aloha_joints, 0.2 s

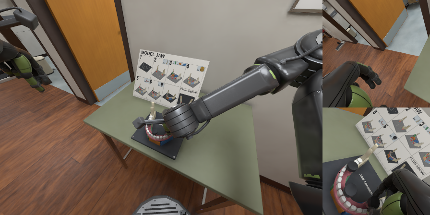R joints 116 22 -111 133 -116 81 -65, 377 -42 959, 3 -2 -100, 100 0 3, 10, tips 15 30 124, 15 65 125, 7 45 63, -10 42 56, -22 42 51. L joints 131 69 -96 112 79 -102 65, 433 371 1156, 2 1 -100, -86 -50 -2, 40, tips 15 -19 125, 24 -74 126, 6 -74 125, -10 -40 66, -22 -39 59. Torso joints 381. Base. Head -3 44. Camera 103 -2 1353, 72 -3 -70, -5 -100 0
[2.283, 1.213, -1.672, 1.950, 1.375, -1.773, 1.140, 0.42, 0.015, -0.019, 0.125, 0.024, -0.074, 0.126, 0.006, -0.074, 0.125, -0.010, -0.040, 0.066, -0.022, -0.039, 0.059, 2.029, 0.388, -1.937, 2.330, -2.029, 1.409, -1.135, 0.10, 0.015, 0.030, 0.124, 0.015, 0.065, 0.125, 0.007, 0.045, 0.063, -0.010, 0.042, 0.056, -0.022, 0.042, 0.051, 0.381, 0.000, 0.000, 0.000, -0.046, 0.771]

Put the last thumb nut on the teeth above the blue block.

[2.283, 1.212, -1.672, 1.950, 1.375, -1.774, 1.140, 0.42, 0.015, -0.019, 0.125, 0.024, -0.075, 0.126, 0.006, -0.075, 0.126, -0.010, -0.041, 0.066, -0.022, -0.040, 0.059, 2.028, 0.388, -1.938, 2.331, -2.031, 1.409, -1.133, 0.14, 0.015, 0.027, 0.124, 0.015, 0.067, 0.125, 0.007, 0.044, 0.063, -0.010, 0.041, 0.057, -0.021, 0.041, 0.051, 0.381, 0.000, 0.000, 0.000, -0.045, 0.771]
